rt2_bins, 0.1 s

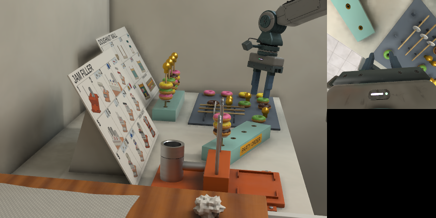R 463 19 119, 13 7 -99, 48 -87 0, 43. Base. Camera 923 1522 485, -9 -96 -27, -100 9 2

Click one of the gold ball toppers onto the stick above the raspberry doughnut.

0 119 112 125 125 133 133 154 128 128 128
